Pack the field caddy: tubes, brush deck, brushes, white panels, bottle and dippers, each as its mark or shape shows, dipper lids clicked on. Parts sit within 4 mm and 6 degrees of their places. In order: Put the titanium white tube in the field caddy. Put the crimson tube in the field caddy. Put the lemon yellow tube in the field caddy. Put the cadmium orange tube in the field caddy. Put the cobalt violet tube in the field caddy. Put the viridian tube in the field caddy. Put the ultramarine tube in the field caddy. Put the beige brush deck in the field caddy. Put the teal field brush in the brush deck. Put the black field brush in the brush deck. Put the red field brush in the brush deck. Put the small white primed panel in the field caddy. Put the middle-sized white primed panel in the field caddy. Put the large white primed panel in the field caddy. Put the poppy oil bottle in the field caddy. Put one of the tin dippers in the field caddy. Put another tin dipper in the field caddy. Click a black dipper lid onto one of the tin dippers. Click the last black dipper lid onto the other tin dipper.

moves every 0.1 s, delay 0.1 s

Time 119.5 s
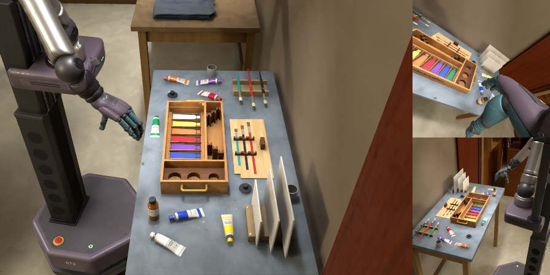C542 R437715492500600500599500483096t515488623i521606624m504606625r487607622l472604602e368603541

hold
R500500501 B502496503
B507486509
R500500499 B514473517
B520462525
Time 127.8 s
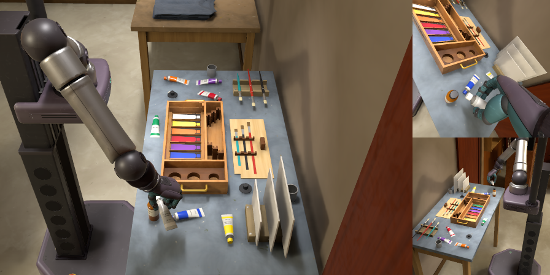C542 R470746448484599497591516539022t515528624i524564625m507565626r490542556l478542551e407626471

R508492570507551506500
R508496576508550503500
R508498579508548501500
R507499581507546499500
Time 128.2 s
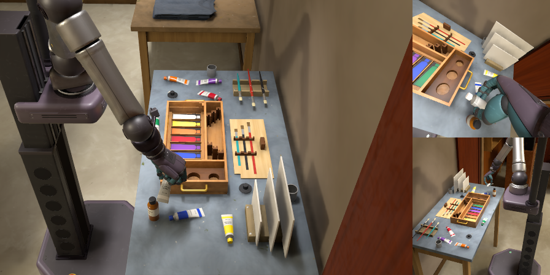C542 R473742471479597515596523484022t515528624i524564625m507565626r490542556l478542551e415612488

R507500582506542499500
R506500583505539499500
R506500582504536500500e528489555
R506500580503533501500e527492557
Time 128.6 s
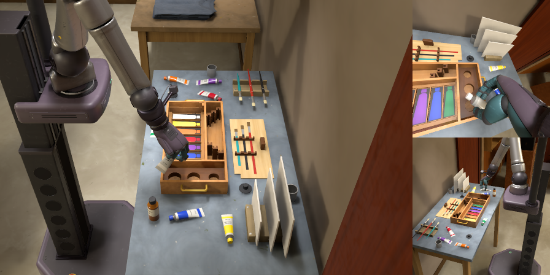C542 R477742499492595530577525441022t515528624i524564625m507565626r490542556l478542551e422606504

R506500580504531502500e525495554
R506500581504528503500t502517495m499490496r500501500e523499546
R506500583505527504500e522504535
R506501584506525505500
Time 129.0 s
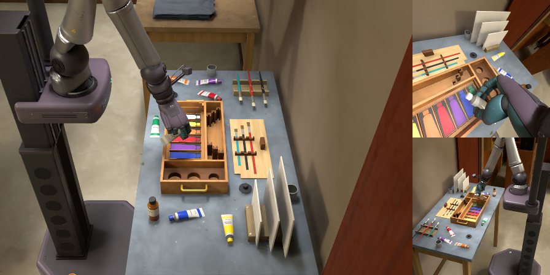C542 R480741526503594535550528418022t515528624i524564625m507565626r490542556l478542551e431604522

R506501585506523505500
R506500584507520506500
R507504582508517505500
R507512579508514504500
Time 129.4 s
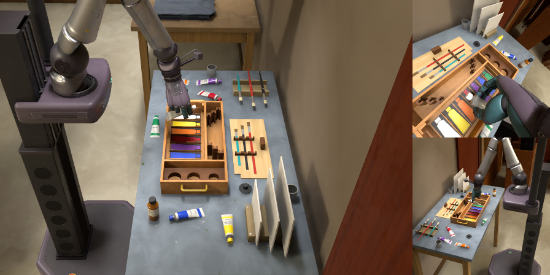C542 R483742554509592539525536410022t516528624i524564625m507565625r490543556l478542551e439607530

R506522567507510503500
R504530547505506502500
R501530526503503501500
R500520510
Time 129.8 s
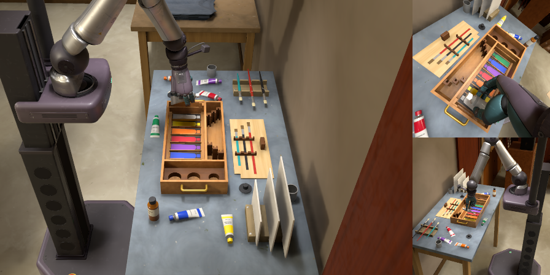C542 R486748578511589544511543410022t516528624i524564625m507565625r490543556l478542551e451616539

hold
hold
R499500499
hold
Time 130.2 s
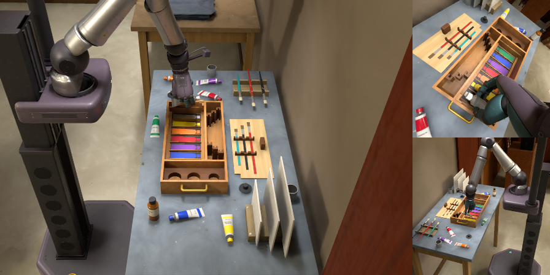C542 R486753581511589545510544411022t516528624i524564625m507565625r490543556l478542551e455619542

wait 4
R499499498
hold
hold
R499499498
hold
hold
hold
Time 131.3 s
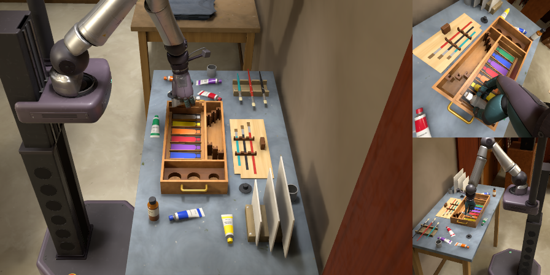C542 R486753580511588545510544411022t516528624i524564625m507565625r490543556l478542551e455619542

R500512498503499502500
R501524498506497504500
R501535497
R500537497
R498531498
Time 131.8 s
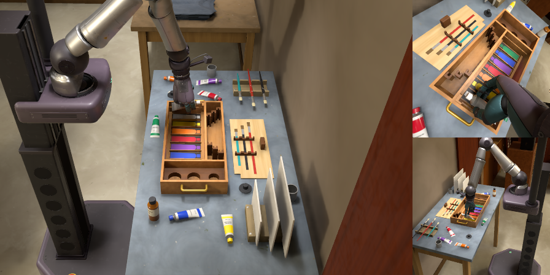C542 R487759580507587549511549413022t516528624i524564625m507565625r490543556l478542551e460624540

R498521498
R499511498
hold
hold
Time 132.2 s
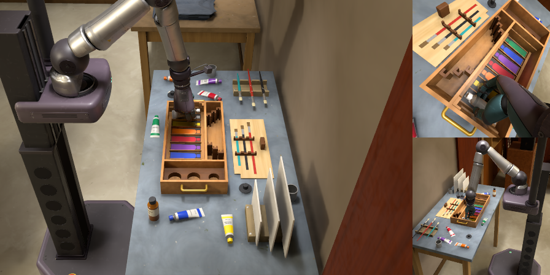C542 R486768580506586550511549414022t516528624i524564625m507565625r490543556l478542551e464630544

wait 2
Rt501508498i499495499m500495498
Rt499500500i500499500m500499500
Rt500498500i500502500m500502500
Rt500497500i500504500m500504500
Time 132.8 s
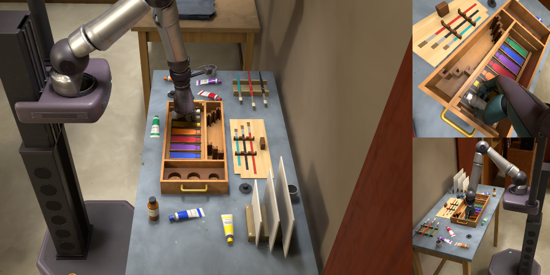C542 R486768580506586550511549414024t516526624i524565626m507566626r490543556l478542551e464630544

Ri500503500
Rt500499500i500503500
Rt500501500r500500503l500500503
Ri500501500r500500504l501498505
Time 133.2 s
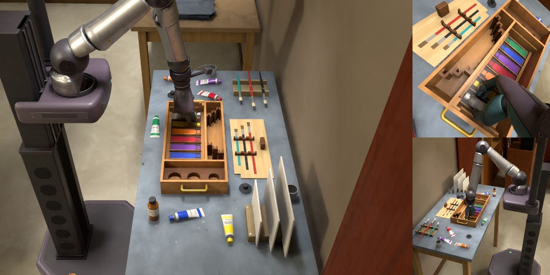C542 R486768579506586550511549414030t516524624i524569626m507569625r490543556l478542551e464630544

Rt499501500r500499504l500499503
Rt499500500r500497505l501498505
Rm499500500
Rr500498503
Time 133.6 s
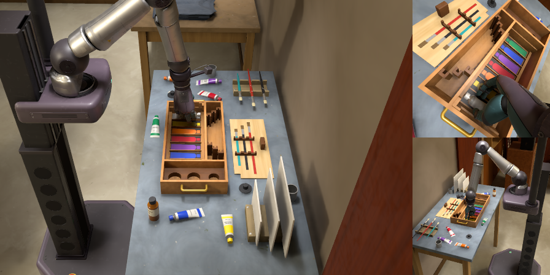C542 R486768579506586550511549414029t515525624i524569626m507569625r490541562l478540557e464630544

R499497497t500494500i499505500m500505500r500500502l500500502
R498485490t500491500i499509500m500509500r500500502
R498470484500498499500
R501457487497490495500i500504500r500500501
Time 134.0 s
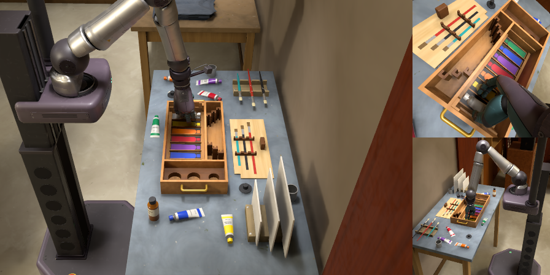C542 R486766578506586550511549414042t515519624i523576626m506576626r490540565l478539559e464629543

R505453496494479490500
R510463511490468484500
R514478523488459481500
R516490531487454480500
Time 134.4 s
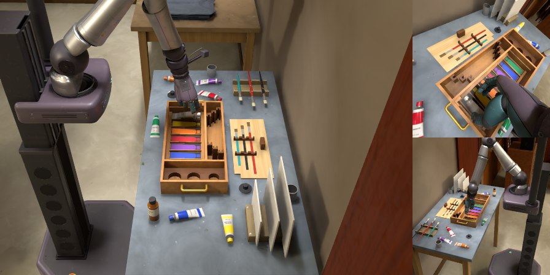C542 R488752577505589545538540417047t515516624i523578626m506578626r490540566l478539559e454618540

R517496534486452481500
R517498534487451482500
R517498534487450483500
R517498534488449485500
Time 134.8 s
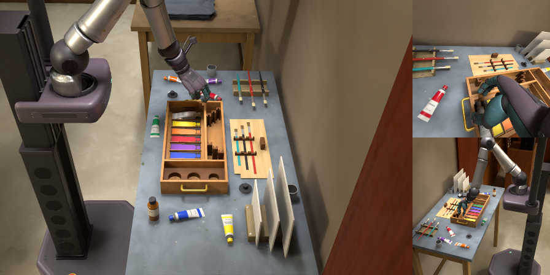C542 R494751588503595532583516447047t515516624i523578626m506578626r490540566l478539559e453618551

R518499534487448487500
R517500534488448489500
R517500534488448490500
R517503533488447492500
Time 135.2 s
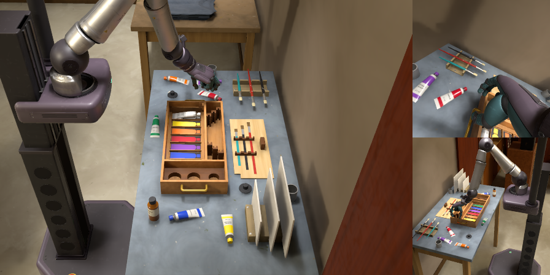C542 R500751599501598519600498503047t515516624i523578626m506578626r490540566l478539559e455621554

R518508533488447494500
R518519532489447496500
R517530530489450498500
R513538521492462499500
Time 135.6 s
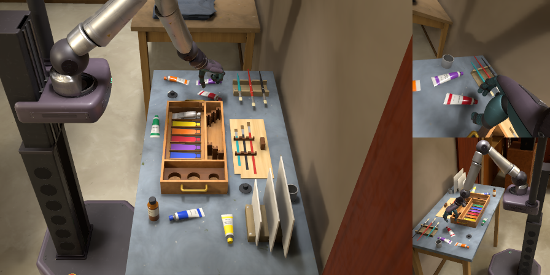C542 R506755611500600506580497560047t515516624i523578626m506578626r490540566l478539559e460627552

R508539512495476499500
R503529505
R500515502500496500500
hold
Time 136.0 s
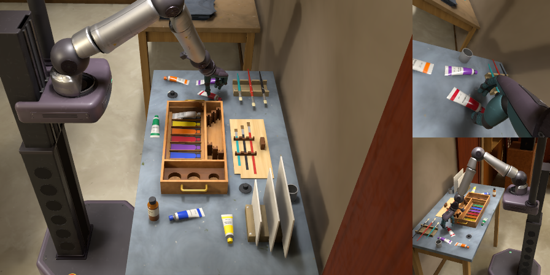C542 R509766615500600499560501580047t515516624i523578626m506578626r490540566l478539559e470640549

hold
hold
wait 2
R500510498t500506500i500494500m500495500
R500520498
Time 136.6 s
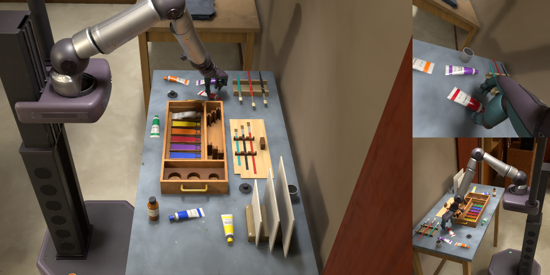C542 R509767615500600500560500580047t515516624i523578626m506578626r490540566l478539559e471642549

R500521498501500500500t500506500i500494500m500495500
R499514499t500504500i500494500m500495500
R499506499t500504500i500494500m500495500
Rt500504500i500494500m500495500
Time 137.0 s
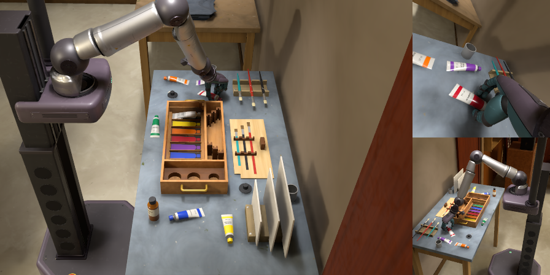C542 R510773615500600500560500580033t515523624i523570626m506572626r490540566l478539559e474647548

Rt500504500i500494500m500495500
Rt500504500m500495500
Rt500499500i500499500m500494500
Ri500500499m500494500
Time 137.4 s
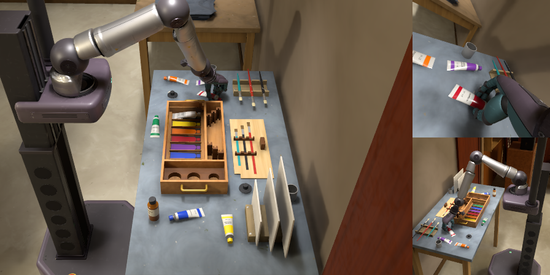C542 R509774615500600500560500580025t515525625i524565626m506566626r490540566l478539559e474648548

Rt500506499i500495499m500498499
Rt501515497i499492498m500497498r500501498l501500498
Rt501521495i499490498m500495497r500500497
Rt502520494i498490497m500493497r500500497l501500497
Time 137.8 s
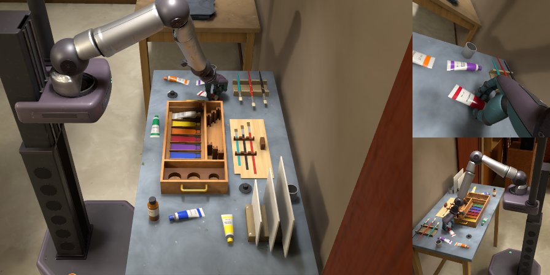C542 R509774615500600500560500580023t515525625i524564626m506564626r490540565l478539559e474648548

Ri498488497m499492497r500500497
Rr500500497l501500498
Rr500500497l501500498
hold
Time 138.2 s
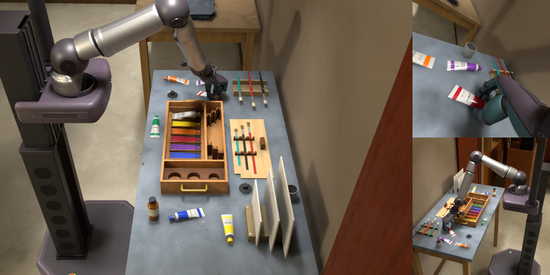C542 R509774615500600501560500580022t514527624i524564626m506564626r490540561l479539556e474648548

R498490497499499500500t503519495r500501497l500500498
R498474495
R495456485494496503500r500501497l500500498
R490444472486492508500
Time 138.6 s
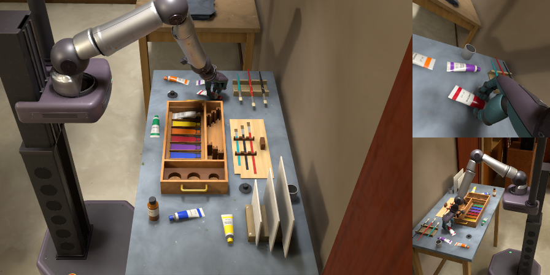C542 R509769614499600499559501581022t515526624i524564626m506564625r490541558l479540553e473645548

R485440457478488513500
R481443446473485515500r499501499l500501499
R477452436475482512500e461456504
R474465428482480507500
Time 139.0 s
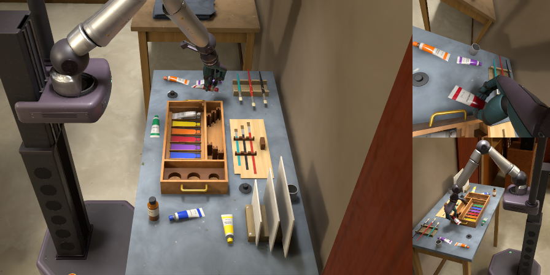C542 R504751600488596475546527585022t515526624i524564626m506563625r490541557l479540552e460626551

R473478426494480501500i498488496r500502499l500501499
R475489431506482497500e485482434
R477495437514484495500e488492419
R479501442519485494500e490504410
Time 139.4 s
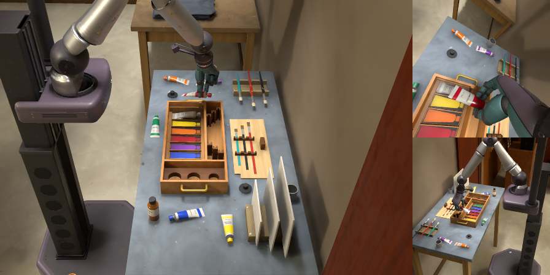C542 R496744576494595468526532591022t515526624i523564626m506563625r490543556l478541551e452616539

R480509444521486494500e491518402
R481516445522486494500e490531399
R483521449521487494500e489539409
R485524456516488495500
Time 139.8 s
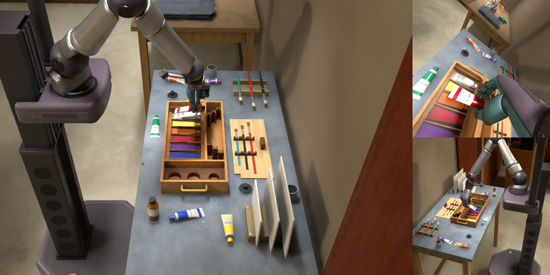C542 R490748559503600491512509599022t515526624i523563626m506563625r490543556l478541551e449620508

R488523468510491497500
R493516482
hold
hold
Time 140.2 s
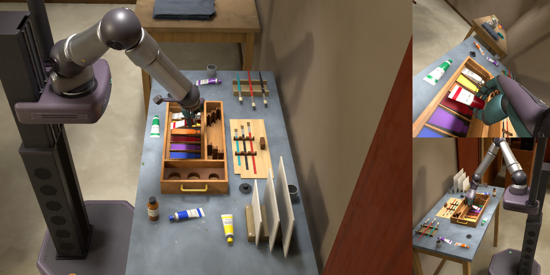C542 R487754549507600503503497600022t515526624i523563626m506563625r490543556l478541551e447631489

hold
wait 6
R499500501
hold
hold
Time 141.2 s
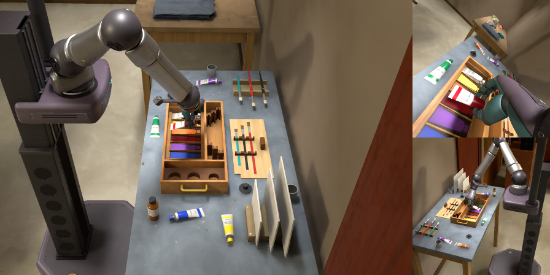C542 R487755549507600503503497600022t515526624i523563626m506563625r490543556l478541551e447632489

R499499500
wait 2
R499511500498499502500
R499524501496499503500
R499535501
R500537501
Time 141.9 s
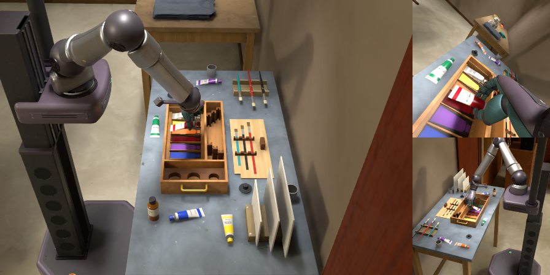C542 R487758549505600501502499600022t515526624i523563626m506563625r490543556l478541551e450633490

R499531500
R499521500
R499511500
hold
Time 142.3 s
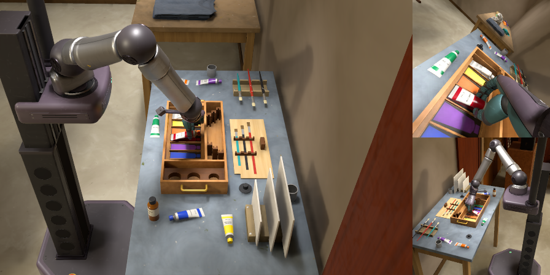C542 R487769549504600500502500600022t515526624i523563626m506563625r490543556l478541551e455642489

hold
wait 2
Rt501509498i499493498m500497499
Rt501500500i500499500m500499500
Rt500498500i500502500m500502500
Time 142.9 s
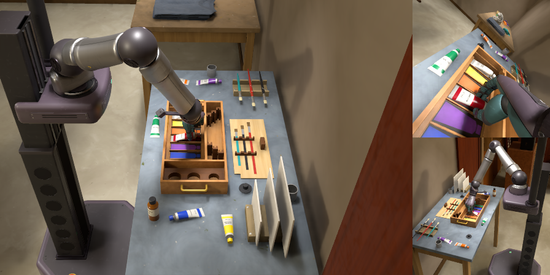C542 R487770549504600500502500600022t515526624i523564626m506563625r490543556l478541551e456643488

Rt500498500i500504500m500503500
Ri500503500m500503500
Ri500503500m500502500
Rt500502500r500499502l501498503
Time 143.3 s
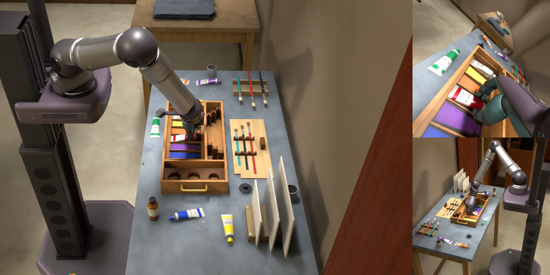C542 R487770549504600500502500600028t515523625i523567626m506566626r490543556l478541551e456643488

Ri500501499r500498506l501498505
Ri500500499r500498504
Rr500498506
Rt500501500r500499505l500500502
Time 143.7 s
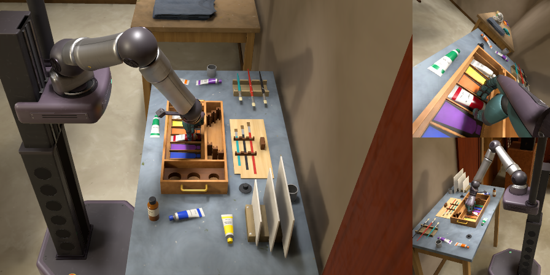C542 R487770549504600500502500600028t515525625i523568626m506567626r490541560l479539555e456643488

Rm501500500
R499497500t500495500i500505500m501506500l500500502
R498484500t500490500i500510500m500511500r500500501
R498467499r500500501l501500502
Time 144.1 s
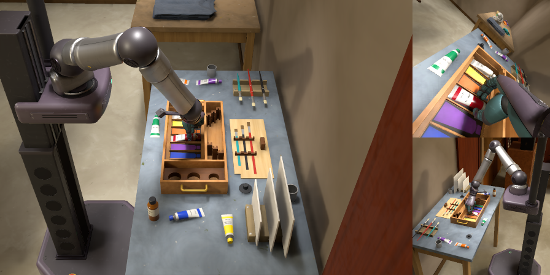C542 R487770549504600500502500600029t515525625i523569625m506568626r490540565l478539557e456643488

R500452491500503500500
R504448480500508501500e467455507
R510460460501516501500e464466496
R517476442501524501500
